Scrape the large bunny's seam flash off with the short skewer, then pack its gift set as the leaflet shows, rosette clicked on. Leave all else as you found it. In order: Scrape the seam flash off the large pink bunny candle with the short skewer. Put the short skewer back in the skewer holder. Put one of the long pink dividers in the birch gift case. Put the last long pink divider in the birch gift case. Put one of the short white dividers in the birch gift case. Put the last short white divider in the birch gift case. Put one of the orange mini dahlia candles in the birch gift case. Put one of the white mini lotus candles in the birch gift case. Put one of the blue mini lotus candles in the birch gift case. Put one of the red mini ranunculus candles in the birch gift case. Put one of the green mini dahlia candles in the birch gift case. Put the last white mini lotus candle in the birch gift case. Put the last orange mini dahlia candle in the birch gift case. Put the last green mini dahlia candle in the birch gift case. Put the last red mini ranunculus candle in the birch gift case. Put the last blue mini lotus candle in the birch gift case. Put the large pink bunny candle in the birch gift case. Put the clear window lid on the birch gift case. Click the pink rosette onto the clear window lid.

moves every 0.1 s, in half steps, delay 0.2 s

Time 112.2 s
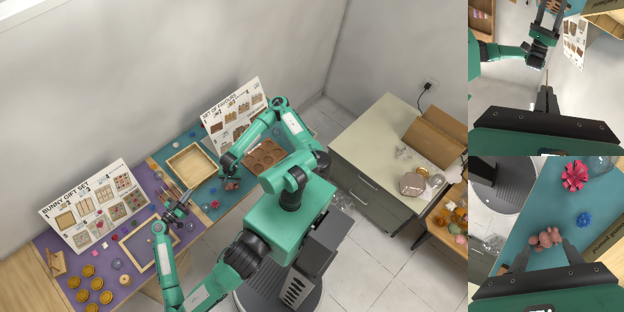C557 R488897466500600500403500524066e553827531 L445850434561482577425518564002e438877304

R502490500502556500500
R504490501500556500500
R506492501500556500500
R508496500500554500500
R510498500500554500500
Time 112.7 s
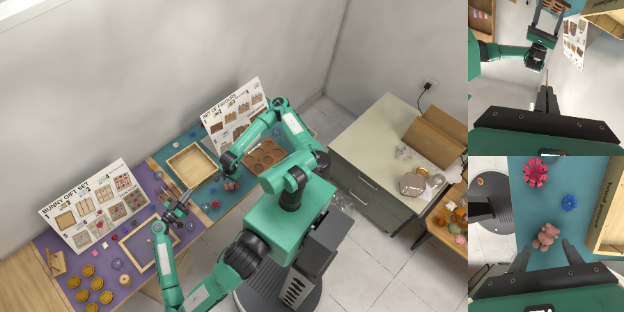C557 R488895466500600500428500570066e554828532 L445850434561482577425518564002e437877304

R510500500502556500500
R510500500502554500500
R508502498500544500500
R504502501500532500500
R502500500500516500500
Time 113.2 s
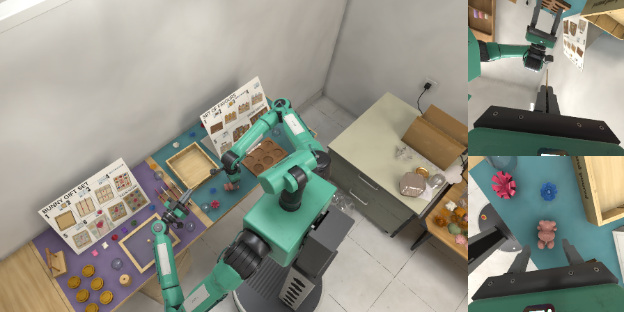C557 R490895466500600500469500595066e556831532 L445850434561482577425518564002e437877304

R502500500
hold
hold
hold
R504512499500504502500
R506526501500508502500
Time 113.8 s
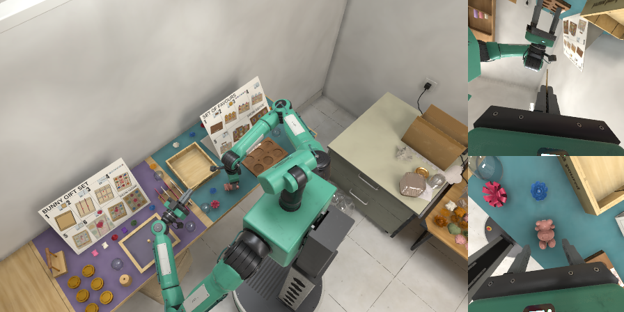C557 R490895466500600500476500597066e556832532 L445850434561482577425518564002e437877304

R506542501500508500500e501516496
R502548502
R502544500
R502530498
R502514500
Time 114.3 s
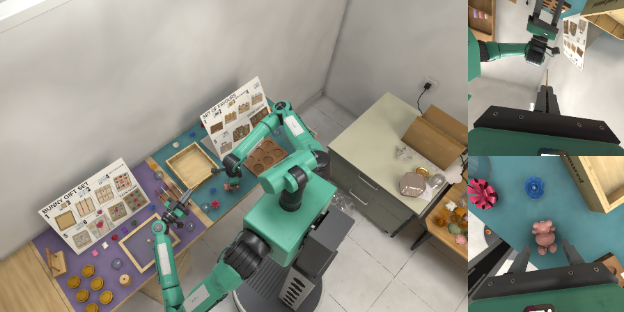C557 R491905467500600500480500598066e557837531 L445850434561482577425518564002e437877304

R504504499
R502500500
hold
hold
hold
R502498500500500500460
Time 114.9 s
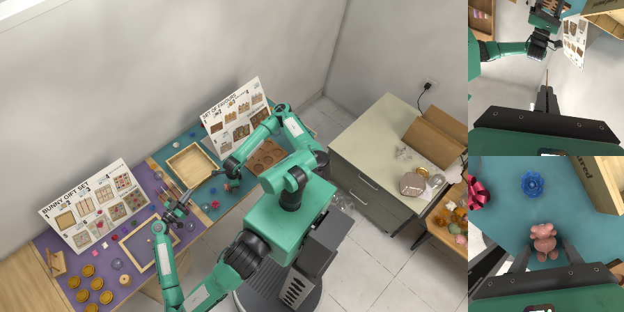C557 R491908467500600500480500598066e557838530 L445850434561482577425518564002e437877304

R502498500500500500460
R502498500500500500460
R502498500500500500490
R502498500500500500490
R502498500500500502490
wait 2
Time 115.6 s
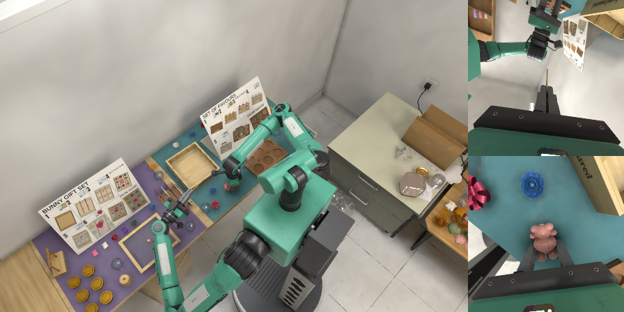C557 R491908467500600500480500598041e557838530 L445850434561482577425518564002e437877304

hold
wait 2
R502490500
R502480500
R502466500
R502456500498500500500
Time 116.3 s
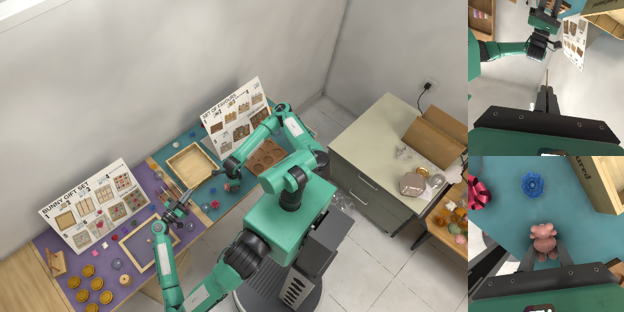C557 R491906467499600500480500598041e557837531 L445850434561482577425518564002e437877304

R497450496490496512500
R494452493481492526500
R494452493477490535500
R494450493473490538500
R494448493473490538500
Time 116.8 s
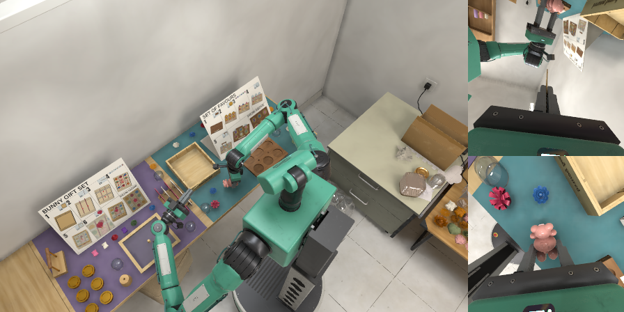C557 R490894466484598488475507596041e568833534 L445850434561482577425518564002e437877304

R494448493473490538500e589492506
R494446491473488538500
R492446491473488538500
R494446491471488539500
R496444491471490537500
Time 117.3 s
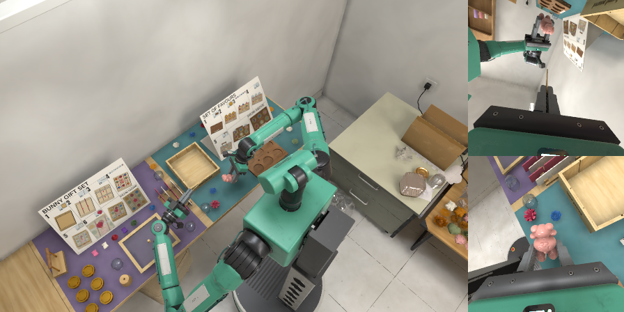C557 R487880464455581463460519590041e590832535 L445850434561482577425518564002e437877304

R496442493473490538500
R494442493473488538500 L504498497
R492448491473488538500 L513496495
R486454491473490538500 L527496492
R473466487473490538500 L545494489
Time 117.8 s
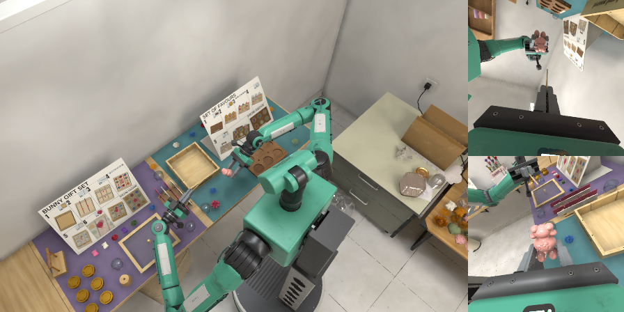C557 R486866462438550440443524579041e605834532 L446849434561482577425517564002e438877303

R462478485473488538500 L556490486498500502500
R458484484473488538500 L558490486
R458486486475490536500 L554492487
R467488490480492531500 L547494488
R478492492486494521500 L533494491
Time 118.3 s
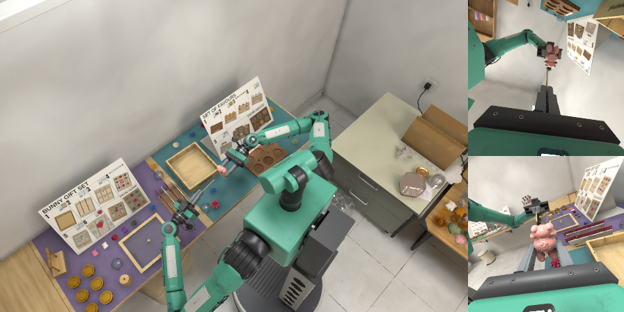C557 R476860459434512426428520567041e602855525 L459848431561483577425517563002e440876298

R489494494492498512500 L517496494
L505498497
hold
hold
hold
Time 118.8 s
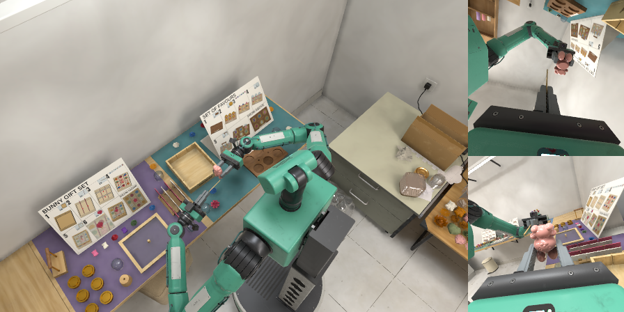C557 R473859458435500424425517564041e599865520 L463847430561483577425517564002e441876297

L492492512
L481484526498502502500
R502500500 L470478541
L465474548
L470476541498500500500
L482482530
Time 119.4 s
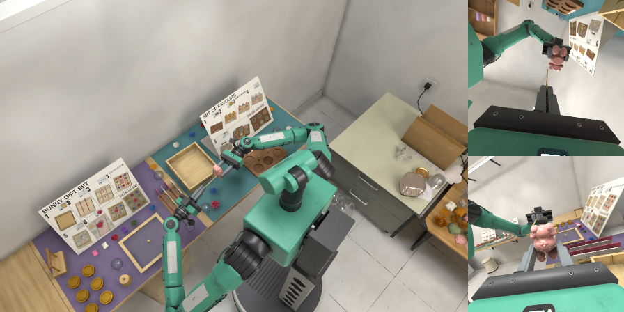C557 R473859458435500424425517564041e599865520 L456843439563484576426517565002e435876306

L501492526
L520496528
L529498533
L531502532
L530510528497500505500
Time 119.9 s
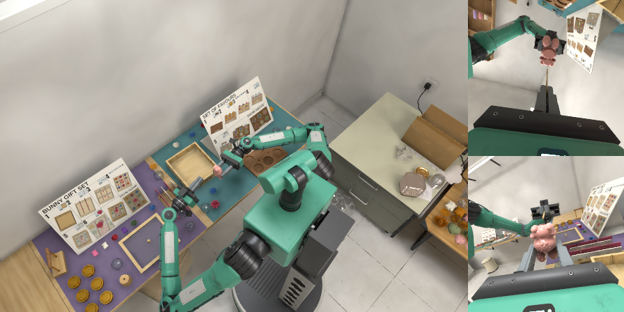C557 R473859458435500424425517564041e600864520 L459841448563485577426518564002e431876315

L530516524495500505500
L529514521493502506500
L527508521493502506500
L527504521493502508500
L524502517493502506500
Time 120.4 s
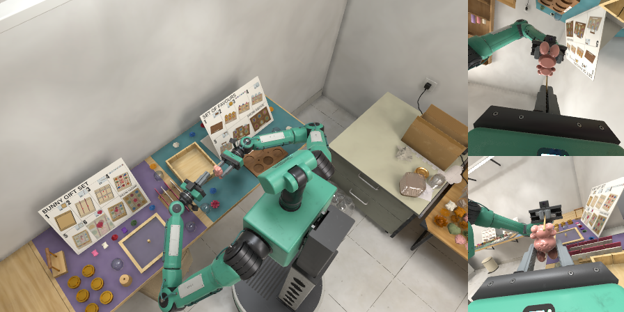C557 R473859458435500424425517564041e600865520 L466844455563491577425517564002e428876322

L510502498495504505500
L496502480495504505500
L484500471493502506500
L481502467493502506500
L479502468493504506500
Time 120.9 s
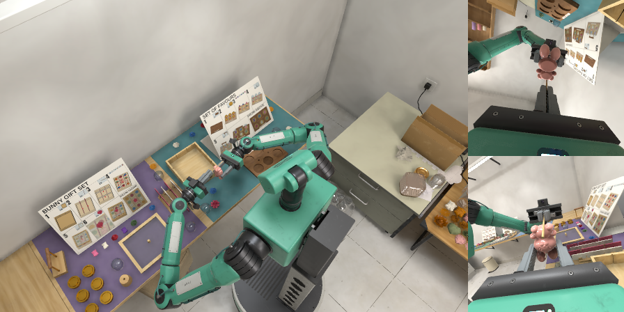C557 R473860458435501424425517564041e599864521 L465844453564497577425517563002e425872322

L484502473
L498502490495502505500
L516504509493502506500
L524504519493502506500
L527504521493502506500
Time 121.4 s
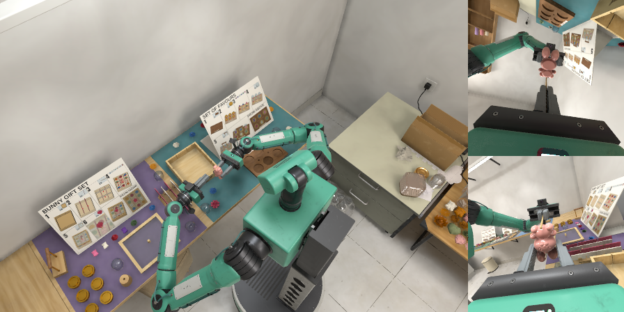C557 R473859458435500424425517564041e600865520 L464845450565502576425517564002e423868319

L527502521495502505500e482482530
L522502518495502505500e481482528
L506502501495500505500e488484509
L490502482495500505500
L482500471495500505500
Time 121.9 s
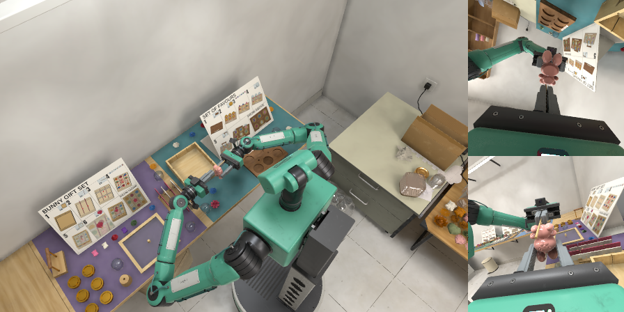C557 R473860458435500424425518564041e600865520 L469845455566508575425517564002e419865324

L481500469493502506500
L479500470495502505500
L478500472495502505500
L477492470
L474482471
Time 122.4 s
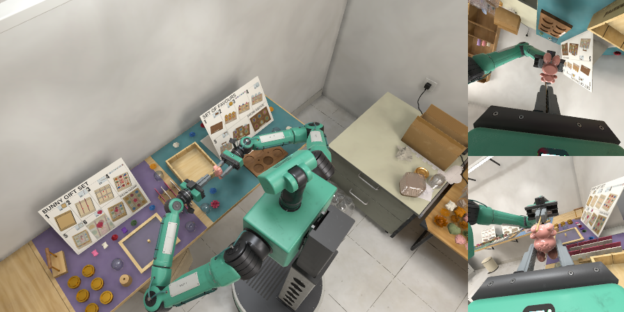C557 R473859458435500424425517564041e599864520 L463845447566514573425517564002e419860317

L470484465500500500500
L470494463
L480514473
L494532489
L502552498
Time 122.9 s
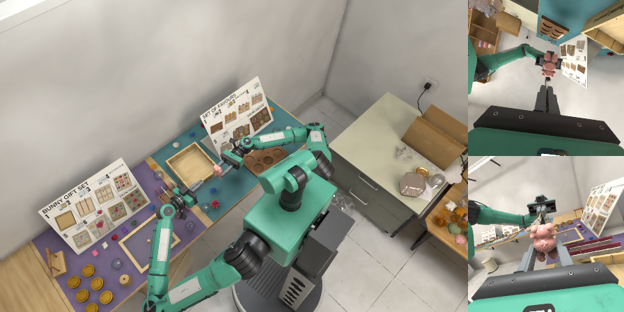C557 R473859458435500424425517564041e600865520 L456846440566514574425517564002e420857308

L502566500
L502572500
L502568498
L502554498
L502538500
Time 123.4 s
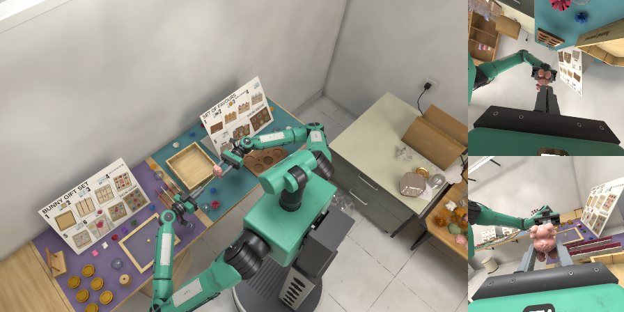C557 R473859458435500424425517564041e600865520 L456863440566514574425517564002e425865307

L502520500
hold
hold
hold
L515498511502500500500
L526498525504498497500
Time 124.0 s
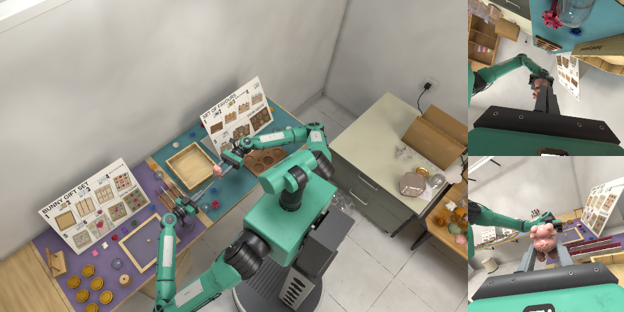C557 R473859458435500424425517564041e600865520 L456867440566514574425517564002e427867306

R502498500 L532498534
L531498532
L529490531502500498500
L524484528505500497500
L524486526505498497500
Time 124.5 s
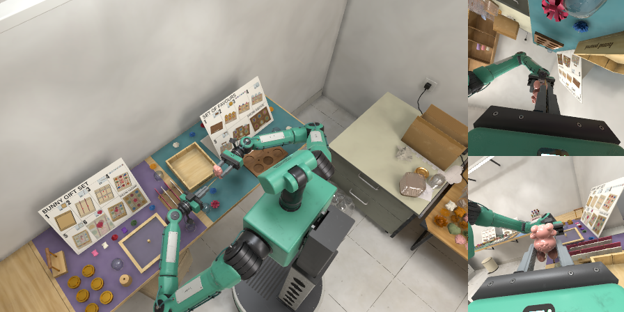C557 R473859458435500424425517564041e600865520 L463866448566511574425518564002e427871314

L525490523505498495500
L527492521505498495500
L524492517507498496500
L509492502505498497500
L490492484
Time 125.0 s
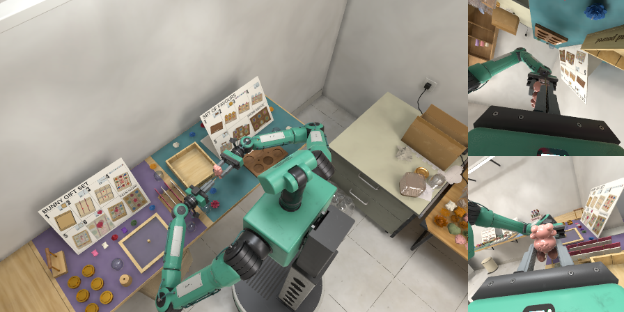C557 R473859458435500424425517564041e600864520 L469864454566507575425517564002e428875321

L480492473504498497500
L477492470505498497500
L478492472505498495500
L480494473
L490504482502498498500
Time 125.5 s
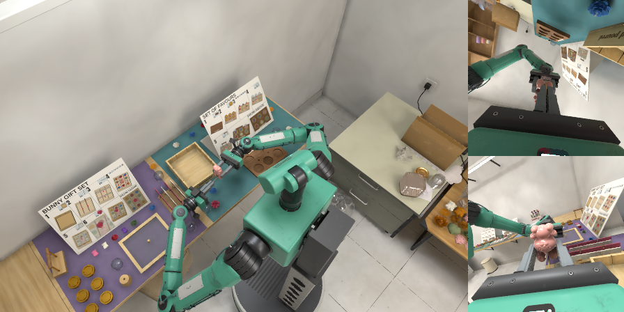C557 R473859458435500424425517564041e599865520 L466863448566502575426517565002e431875315

L500514490
L503512495
hold
hold
hold
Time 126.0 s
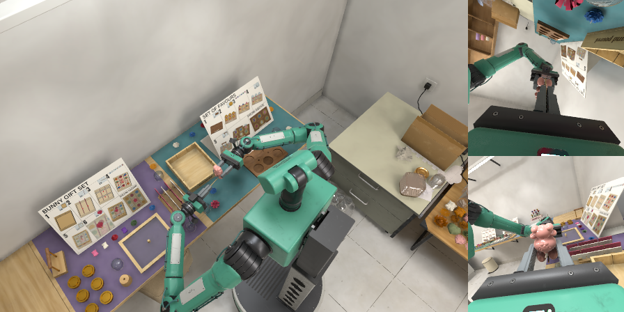C557 R473859458435500424425517564041e600864520 L464865446565501576425518564002e433876312

L499502506
L497502515
L502496520502500500500
L508488521504498499500
L515488523505496497500e499508525
L518492527e502512528
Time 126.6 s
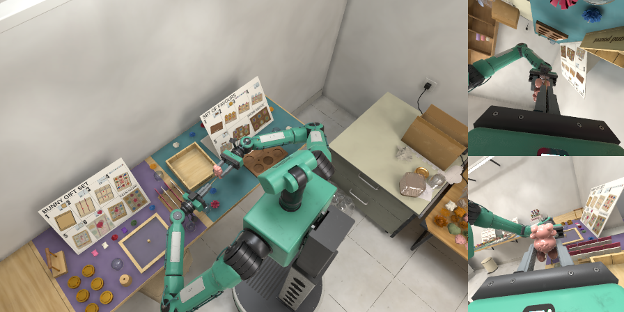C557 R473859459435500424425517564041e600864520 L465865450565500576426517564002e432877316

L518494529505498497500e507518531
L515494525505498495500
L500494508
L485494489505496497500
L475492479505496497500
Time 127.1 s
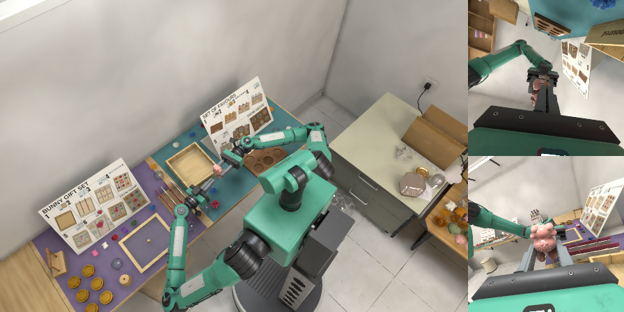C557 R473859459435500424425517564041e600864520 L468864455565497576426518565002e432880321

L472492475505496495500
L476492474505500495500
L481494479
L497494496504500497500
L513494514505500497500
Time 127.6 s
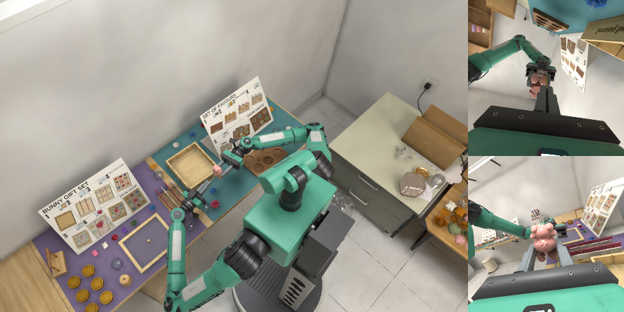C557 R473859458435500424425517564041e600865520 L461863450563492577425517564002e435881316

L521494524505500497500
L524492526505500497500
L524492526505500495500
L521494520
L507494503504502497500
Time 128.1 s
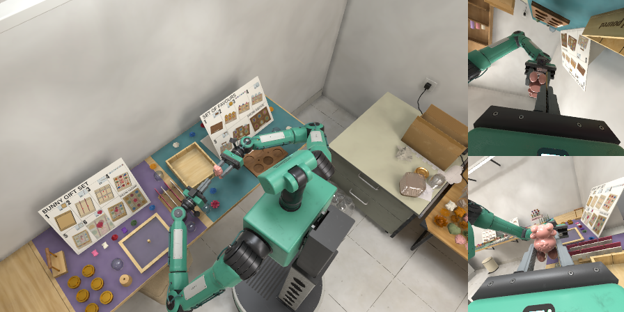C557 R473859458435500424425518564041e600865520 L465862456562487578424517563002e437884321

L491494486505500497500
L482494473505500497500
L478492472503502495500
L478494472503500495500
L478494474505500497500
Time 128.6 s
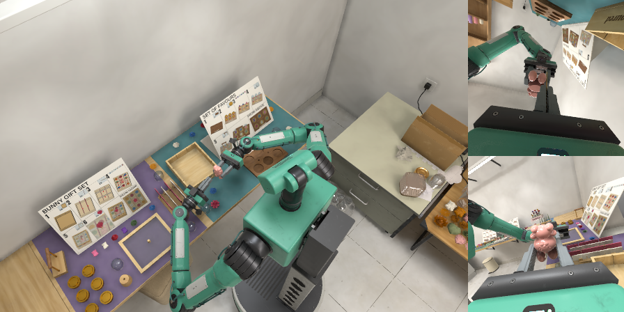C557 R473859458435500424425518564041e599865520 L463861454561484577425517563002e439885319

L474498475
L470502474
L467504468
L468502464
L484508471
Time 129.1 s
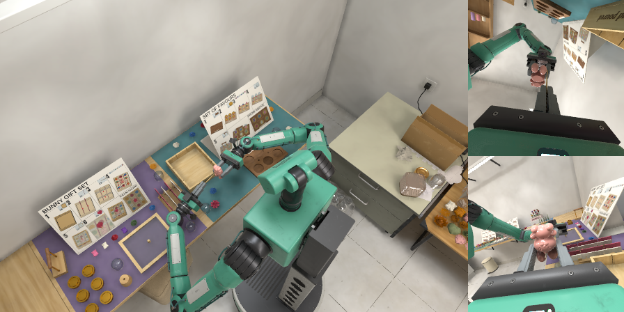C557 R473859458435500424425517564041e600865520 L456860447561481577425517564002e441885313

L500516482
L510520488
L510516490
L507508492
hold
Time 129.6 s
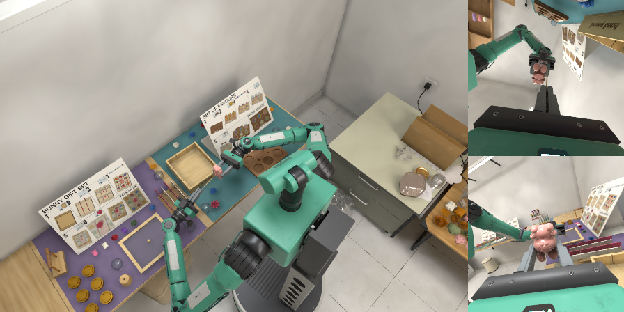C557 R473859458435500424425517564041e600865520 L454865441561481577425517564002e443885309

hold
hold
hold
R513500501505502493500 L494490491497502505500
R523504503511504483500 L485482479492504512500
R536506505519506474500 L472480463488508519500
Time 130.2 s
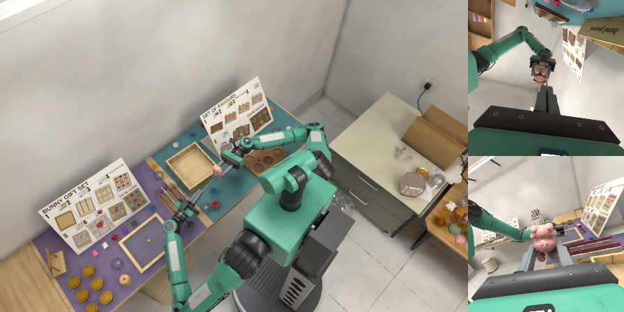C557 R473859458435500424425518564041e600863521 L454865441561481577425517564002e442884308

R542510508524508468500 L456486448485510526500
R541518510526510466500 L441496431484512532500
R535528509525510464500e507406531 L428504417481514537500e455410452
R522542506525510464500e485426526 L422508412479516537500
R511552506525510464500 L420510410478516539500
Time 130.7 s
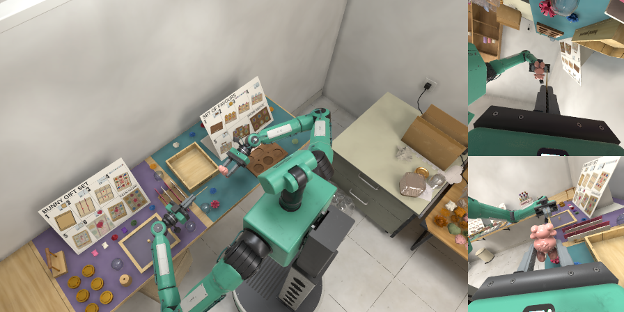C557 R483864461434535433437523574041e606839531 L441862425570509571428508569002e431865297

R507558505525510462500 L420510410478516539500
R509558506527510462500 L420510408478516539500
R509558506527510464500 L418510409478516539500
R509556506525510464500 L418508409478516539500
R510556508525512464500 L416508409478516539500
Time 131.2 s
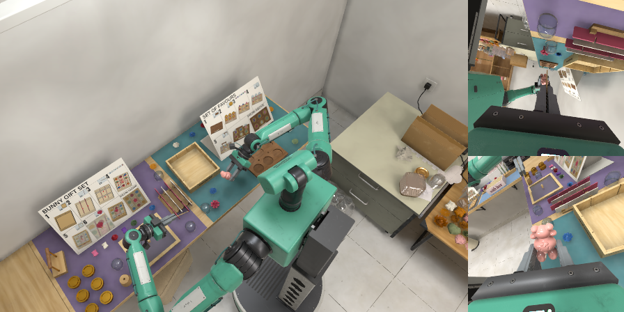C557 R485877462445566449451523584041e596831535 L421865403569544558436499577002e425845288

R512554508527512464500 L416508409478514539500
R512554508527510464500 L415508407476514540500
R512552508525510464500 L415508407476516540500
R514552507526510466500e419500494 L413508408478516539500
R514552507525510464500 L413506408478516541500
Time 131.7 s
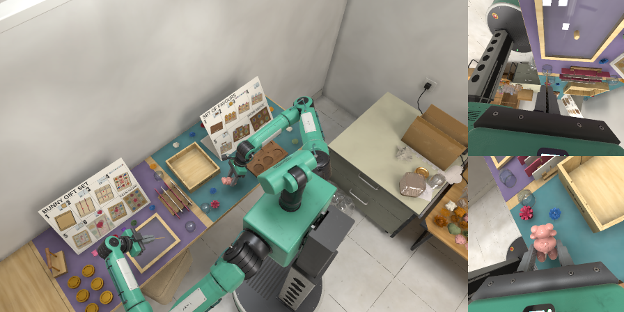C557 R488894465470592475468515593041e578833535 L396867376551579534449496586002e424834284

R513548505525508464500 L416504409478516539500
R513544505524508466500 L419504415477514537500
R511534506519506476500 L430512429481514535500
R509524504513506483500 L445518444484512530500
R507512503506504491500 L468522464486510523500
